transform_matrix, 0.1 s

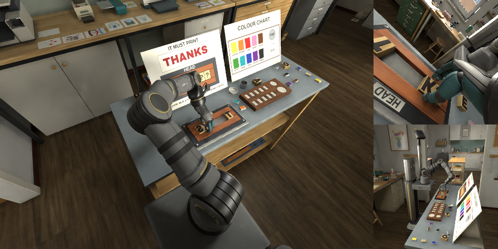R 354 -184 45, 0 -4 -100, -100 1 0, 44, tips 13 7 105, 17 64 106, 3 65 105. Base. Camera 4 121 666, 51 -30 -80, -50 -86 0
matrix: -0.012 -1.000 -0.004 0.354 -0.999 0.012 -0.036 -0.184 0.036 0.003 -0.999 0.045; gripper: 0.044; thumb: 0.013 0.007 0.105; index: 0.017 0.064 0.106; middle: 0.003 0.065 0.105
base: 0.000 0.000 0.000

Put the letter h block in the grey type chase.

matrix: 0.005 -1.000 -0.003 0.355 -0.999 -0.005 -0.036 -0.183 0.036 0.003 -0.999 0.061; gripper: 0.061; thumb: 0.013 0.001 0.105; index: 0.017 0.075 0.106; middle: 0.003 0.076 0.105
